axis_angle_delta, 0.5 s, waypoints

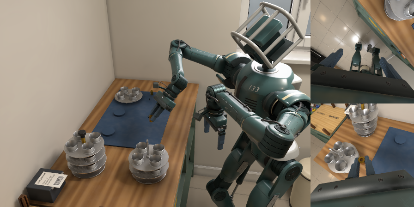R 506 -148 206, 70 10 -71, 16 -99 1, 17. L 329 126 235, 0 0 -100, 0 -100 0, 110. Base. Camera 839 1053 1021, -24 -83 -51, -95 30 -4

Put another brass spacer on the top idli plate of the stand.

right position: 4.0 12.1 0.9; rotation: 0.02 -0.03 1.00 6.0; gripper: 0.0
left rotation: -0.86 0.51 0.02 0.1
base: 0.0 0.0 0.0
